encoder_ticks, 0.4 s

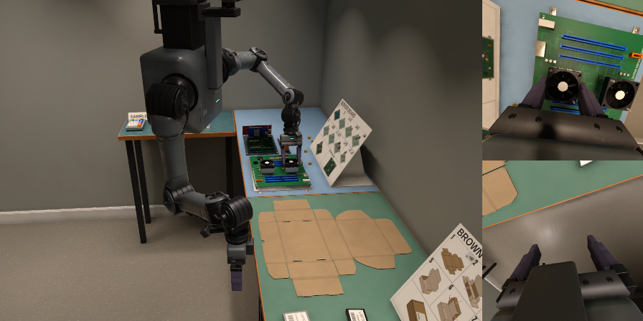R joints -3 -5 39 121 -5 -115 -48, 313 -448 99, 0 0 -100, 24 -97 0, 94. L joints 44 82 -76 119 -53 -11 -131, 328 353 71, 9 -23 -97, -94 -34 0, 59. Torso joints 498. Base. Camera 578 -1293 897, -25 86 -45, 96 28 -1
2015,1989,2489,3423,1988,737,1501,94,2550,2979,1186,3403,1443,1925,553,59,498,0,0,2048

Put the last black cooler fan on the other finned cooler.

2015,1990,2489,3423,1988,736,1501,94,2550,2979,1186,3404,1443,1925,553,70,498,0,0,2048
